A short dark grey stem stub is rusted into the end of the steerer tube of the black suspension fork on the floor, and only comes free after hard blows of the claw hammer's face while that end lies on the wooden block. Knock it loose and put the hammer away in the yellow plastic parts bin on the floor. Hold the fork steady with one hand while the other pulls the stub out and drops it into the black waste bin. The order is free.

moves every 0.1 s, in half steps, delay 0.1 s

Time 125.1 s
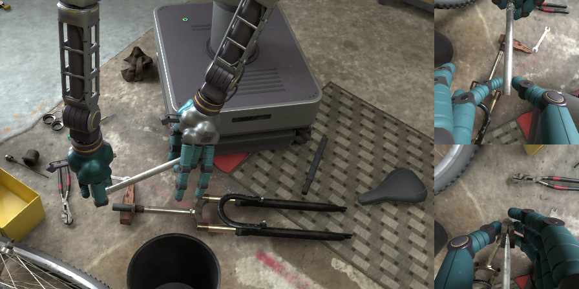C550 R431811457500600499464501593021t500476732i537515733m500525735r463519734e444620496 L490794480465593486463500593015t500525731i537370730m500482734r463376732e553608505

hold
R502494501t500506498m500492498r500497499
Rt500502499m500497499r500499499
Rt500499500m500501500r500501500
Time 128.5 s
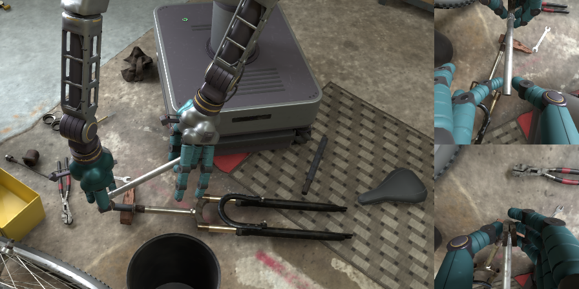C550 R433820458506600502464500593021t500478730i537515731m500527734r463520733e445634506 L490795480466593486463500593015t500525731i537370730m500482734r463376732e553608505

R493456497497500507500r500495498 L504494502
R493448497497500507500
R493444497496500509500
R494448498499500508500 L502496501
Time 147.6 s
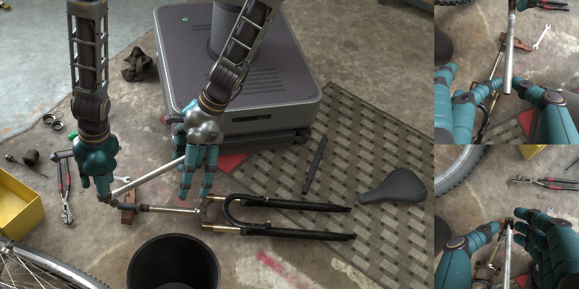C550 R433803458494600497465501594035t500468732i537529734m500531734r463530734e450608488 L493795481466593486463500593013t500524731i537374732m500483734r463376732e556607504

R533496520508500481500t500497500
R543496526511500474500i500503500
R547498528510502471500
R547508523508502469500e428550566
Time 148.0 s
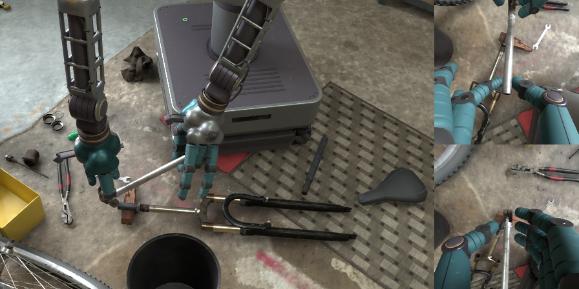C550 R438803461504600502465500594039t500465732i537532734m500532735r463533735e442609491 L493794481466593486463500593013t500524731i537374732m500483734r463376732e556607504

R541520521508502469500e443576576
R528534516508502471500 Lt500484494i500502500m500528487
R520540510506502474500
R512540507504500480500
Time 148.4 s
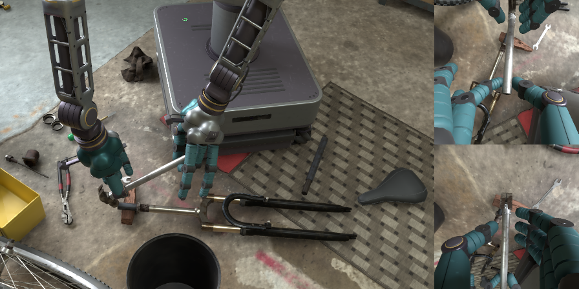C550 R447807465522597509465499594039t500465732i537533734m500533735r463533735e434620502 L493794481466593486463500593013t500524731i537375732m500483734r463376732e556607504

R510532508502502486500
R506516507
hold
hold
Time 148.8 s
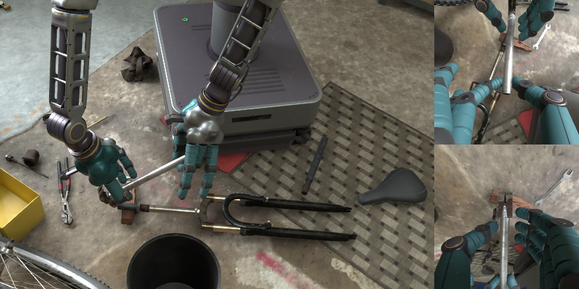C550 R449813467533593513466499594040t500465732i537533734m500533735r463533735e440638513 L493794481466593486463500593013t500524731i537376732m500483734r463376732e556607504

hold
R500496500
hold
hold
hold
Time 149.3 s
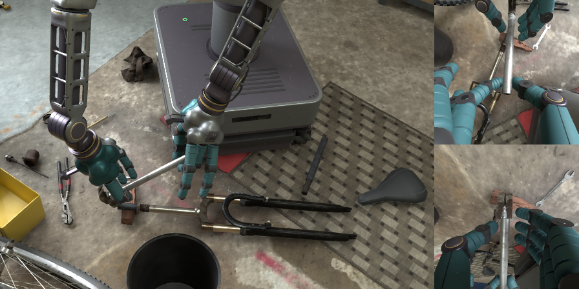C550 R449814466533594512466500594040t500465732i537533734m500533735r463533735e439638513 L493795481466593486463500593013t500524731i537376732m500483734r463376732e556607504

Re515508500
R501496503e519508495
Re523506492
hold
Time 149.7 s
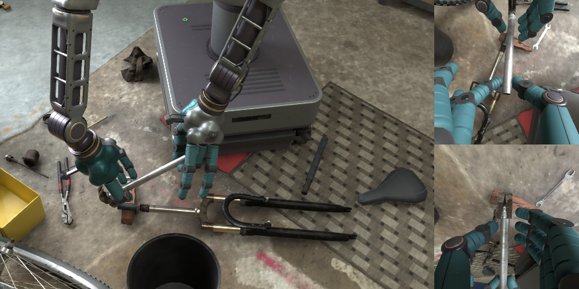C550 R449814466533594511466500594040t500465732i537533734m500533735r463533735e441637512 L493795481466593486463500593013t500524731i537376732m500483734r463376732e556607504

R501494503e522506494
Re525506493
R501494503
Re522510494
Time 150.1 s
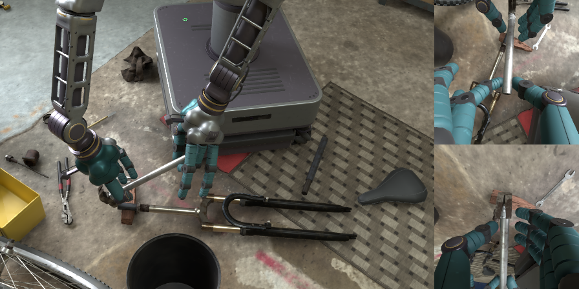C550 R449814466533594511466501594040t500465732i537533734m500533735r463533735e443637510 L493794481466593486463500593013t500524731i537376732m500483734r463376732e556607504

R490498504502502501500t500504500i500496500m500496500r500496500
R481498503503502497500t500504499i500498500m500498500r500498500e535562542
R489494500503502493500t500503500i500497500m500497500r500497500e535582566
R508492497t500504499e526562552
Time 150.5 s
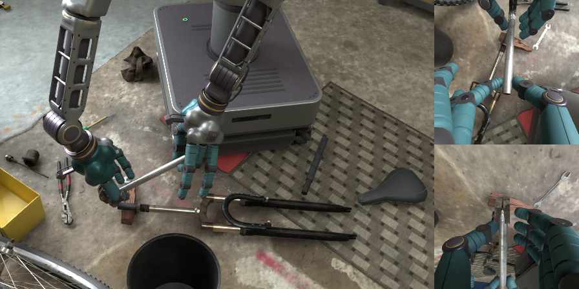C550 R447814466535593513467500594035t500467732i537530734m500530735r463531735e447640512 L493795481466593486463500593013t500524731i537376732m500483733r463376732e556607504

Rt500509497i500496499m500496499r500496499e513528527
R504496502497500501500t500512496i500494498m500494498r500494498
Rt500510497
R502492505498500499500t500513496i500494498m500493498r500493498
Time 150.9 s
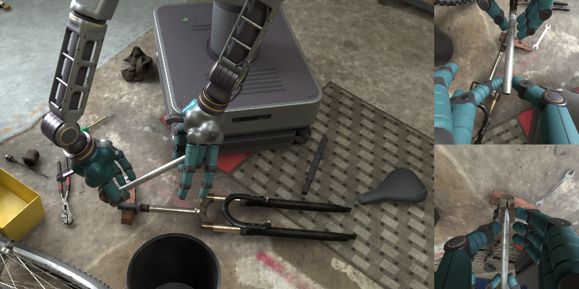C550 R448814465537592512467501594024t500474730i537526733m500526733r463526733e450647518 L493794481466593486463500593013t500524731i537376732m500483733r463376732e556607504

R500492504t500512496i500494499
Rt500513496i500492499m500494499r500494499
Ri500491498m500493499r500495499
Ri500490497
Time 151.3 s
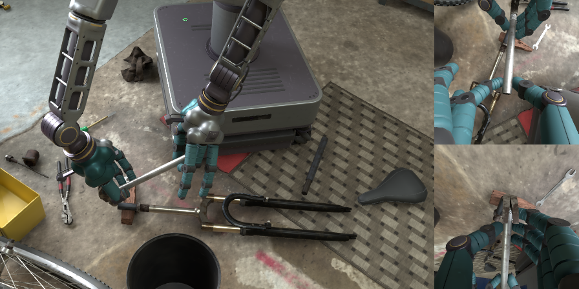C550 R448814466537592512467501594018t500478729i537525734m500524733r463522732e450647517 L493794481466593486464500593013t500524731i537376732m500483733r463376732e556607504

Rt500513495i500490497m500492498r500495499
Ri500490497 L502496501
Rt500514495
hold
hold
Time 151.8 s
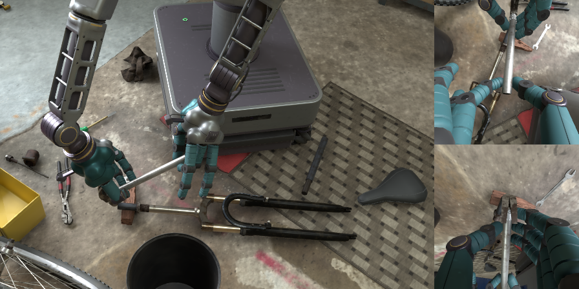C550 R448814465537592512467501594017t500477730i537524734m500523733r463521733e450647517 L493795481466593486464500593013t500524731i537376732m500483733r463376732e556607504

R500490504
R500488504499498502500
R497482501498498504500
R496472500500498506500
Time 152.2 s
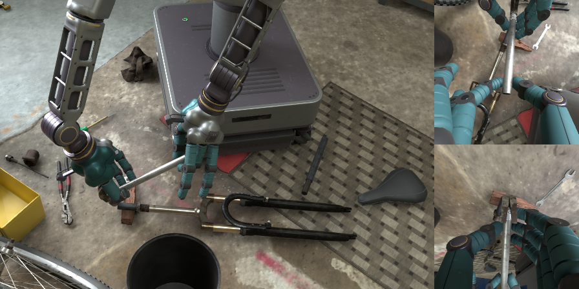C550 R448814466536592512467501594017t500477730i537525734m500523733r463521733e449644515 L493795481466593486464500593013t500524731i537376732m500483733r463376732e556607504

R494466500499498508500e493428439
R494464500497498507500e497438445
R495468502e500466468
R497478501e502492490
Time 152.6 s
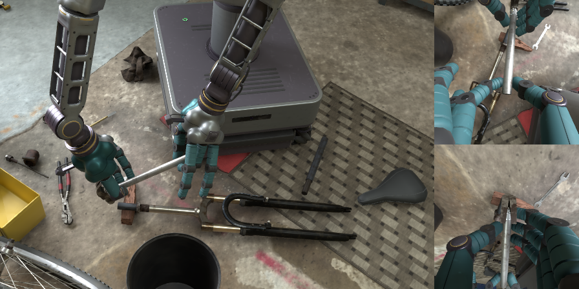C550 R447810465531594510467501594017t500477730i537524734m500522734r463521733e447630502 L493794481465593486464500593013t500524731i537376732m500483733r463376732e556607504

R500486500503498499500e503510503
hold
hold
Lt500489496m500518492
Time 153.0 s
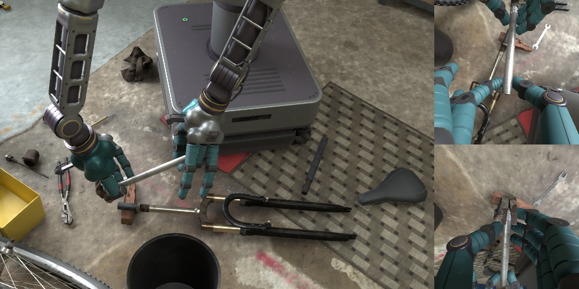C550 R447809465531594511467500594018t500477730i537524734m500522734r463521733e447627500 L493794481465593486464500593013t500524731i537376732m500483733r463376732e556607504

Lt500497499m500504498
Lt500501500m500499500
Lt500502500m500499500
Lt500502500m500499500
Lt500503500m500497500
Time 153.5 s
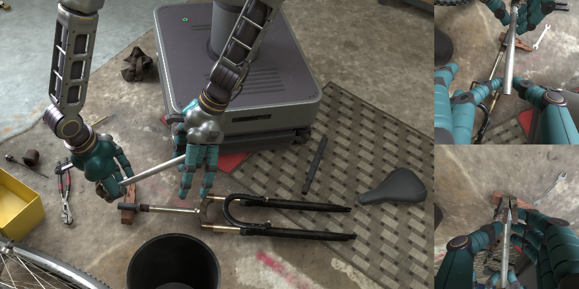C550 R447809465532594511467500594017t500477730i537524734m500522734r463521733e447628500 L493794481465593486463500593015t500525731i537376732m500482733r463376732e556607504

R500492500t500515494i500491497m500491497r500494498 Lt500507500i500487494m500490500r500487494
Lt500512501i500474486m500485501r500474486
Lt500510501i500474485r500474485
Rt500513495m500489497r500492498 Lt500506501i500479486m500492501r500479486
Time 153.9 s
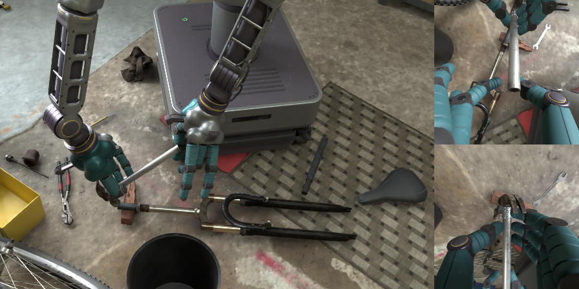C550 R447809465532594511466500594016t500479730i537518732m500523734r463521733e447628501 L493794481466593486463500593030t500532731i537364727m500474734r463364727e556607504

Ri500497500r500491498 Lt500502500i500484487m500496500r500484487
R501498503t500505498i500497500 Li500488490r500488490
Rt500488506i500508504m500506503r500506503 L504490502t500503500i500492493m500496500r500492493
Rt500492507i500503504m500501503r500503504 L506484502t500508500m500492500
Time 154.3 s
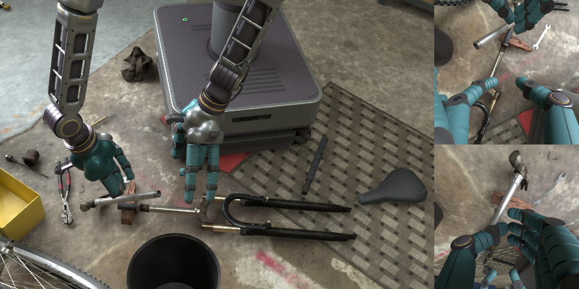C550 R447808465532594511466501594000t500490725i537514731m500515732r463513731e446627500 L493794481466593486463500593043t500537732i537340710m500466734r463340710e556607504

Rt500493506i500501503r500501503
Rt500500503m500497501 Li500499499r500499499
Rt500504501i500494500m500495500r500495500
Rt500505500i500495500m500495500r500495500 Lm500499500
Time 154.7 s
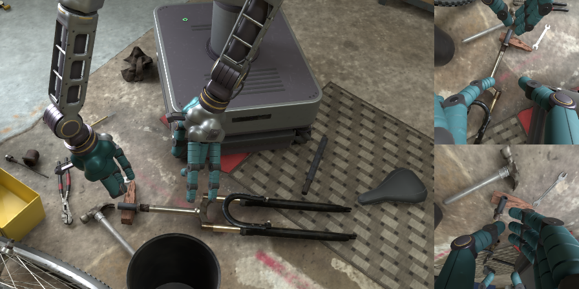C550 R447809465532594511466500594006t500482732i537516735m500516735r463515735e447628501 L494793481466593486463500593058t500544732i537337707m500458735r463337707e556605503

Rt500505500i500495500m500495500r500495500 Lt500501500
Rt500505498i500497499m500497499r500497499 Lt500510503i500505505m500491503r500505505
Rt500512494i500494497m500493497r500494497 Lt500532507i500519515m500475504r500519515
Rt500519491i500491496m500489496r500491496 Lt500553505i500533522m500447504r500529521
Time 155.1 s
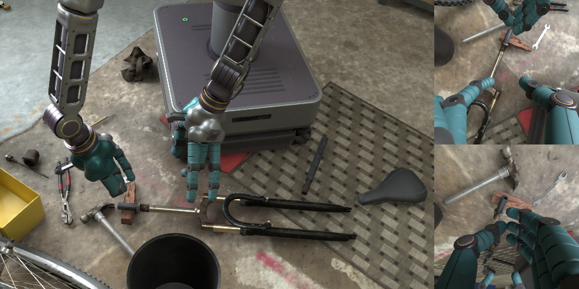C550 R447809465532594511466500594000t500487732i537511735m500512735r463510735e447628501 L494793481466593486463500593062t500546733i537337707m500456735r463337707e556606503

Rt500519491i500491496m500489495r500491496 Lt500562498i500534520m500446500r500539522
Rt500517492i500494498m500489496r500494498 Lt500547494i500526514m500457496r500530515
Rt500515492r500498499 Li500518508m500476495r500519508
Rt500513493m500489496 Lt500513496m500485496
